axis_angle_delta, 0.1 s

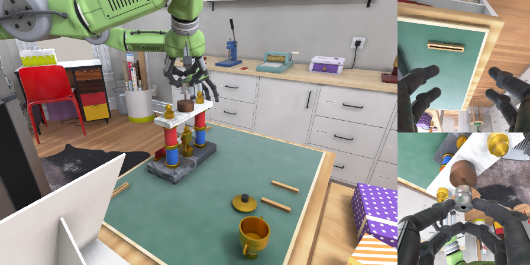R 590 -96 274, -6 51 -86, -99 -13 0, 20, tips 18 -18 146, 18 18 146, -18 7 143, -18 -7 143. L 669 151 113, 38 -20 -90, 48 88 0, 68, tips 18 42 146, 18 -42 146, -18 -42 147, -18 42 146. Base. Camera 621 -734 424, 1 90 -45, 100 -2 -1

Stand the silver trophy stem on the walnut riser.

right position: -0.1 0.0 0.0; gripper: 0.5; thumb: 0.0 1.0 -0.4; index: 0.0 -1.5 -0.5; middle: 0.0 -0.2 -0.1; ring: 0.0 0.3 -0.1
left position: 0.0 0.0 0.0; rotation: 0.48 0.88 0.00 0.1; thumb: 0.0 0.0 0.0; index: 0.0 0.0 0.0; ring: 0.0 0.0 0.0
base: 0.0 0.0 0.0
